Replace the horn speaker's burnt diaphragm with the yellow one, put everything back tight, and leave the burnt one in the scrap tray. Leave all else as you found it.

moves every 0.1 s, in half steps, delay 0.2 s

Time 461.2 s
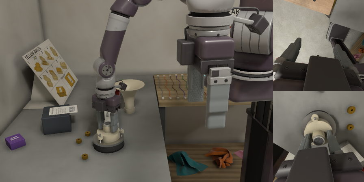C521 R471630489500600500413500549046e501510502 L526554363500600500490500600094e559464413

R503484503500494500500
R503472503500486500500
R504464502500478500500
R502464499500470500500
R489476486500466500500
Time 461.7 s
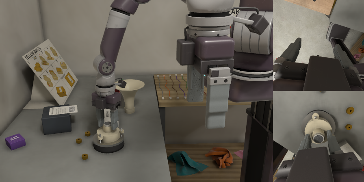C521 R471627489500600500411500546046e501507502 L526554363500600500490500600094e559464413

R474490472500464500500
R454496450500464500500
R439502431500466500486
R436512428500466500500
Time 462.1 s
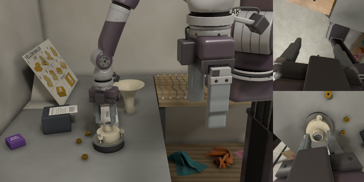C521 R468622485500600500402500521046e502505501 L526554363500600500490500600094e559464413

R443528436498464501500
R461556455498466501500
R480574478500470503500
R492564491498478504500
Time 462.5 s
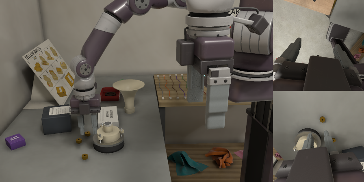C521 R456624472501600501400501497032e498518494 L526554363500600500490500600094e559463413

R499542498497486503500
R501520502
R503504503498498501500
hold
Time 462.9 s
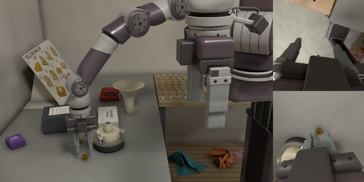C521 R452638467501600500403501476032e497534492 L526554363500600500490500600094e559463413

hold
R501504502
R501508502
R501516502
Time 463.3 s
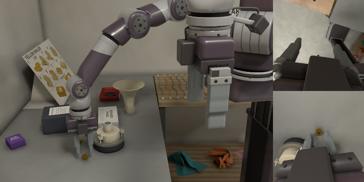C521 R452639467501600500403500475032e497534492 L526554363500600500490500600094e559463413

R501524502
R501522502
R503514503
R503506503
